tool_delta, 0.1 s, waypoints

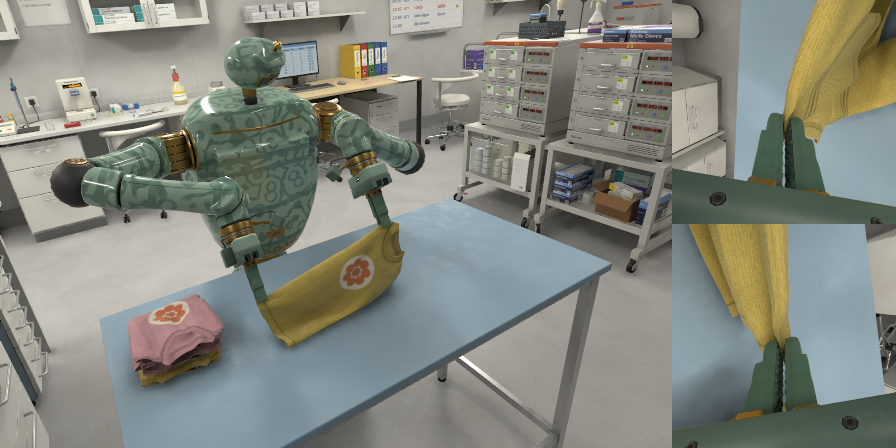R -187 501 735, 29 84 -46, 37 -54 -76, 5. L 75 417 864, 28 85 -44, -37 52 77, 4. Base. Camera 606, -3 43 90, 100 7 0

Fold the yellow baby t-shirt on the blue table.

R505496503497500502502 L491503520506499502502 B500500500
